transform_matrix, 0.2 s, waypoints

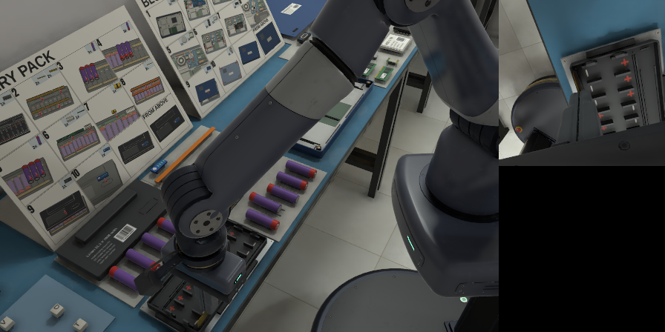R 518 195 45, 0 0 -100, 84 -55 0, 0. Camera 464 591 687, -2 -74 -68, -100 4 -1
matrix: 0.547 0.837 -0.003 0.518 0.837 -0.547 0.003 0.195 0.001 -0.004 -1.000 0.045; gripper: 0.000

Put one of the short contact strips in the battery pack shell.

matrix: 0.547 0.837 -0.003 0.518 0.837 -0.547 0.003 0.193 0.001 -0.004 -1.000 0.043
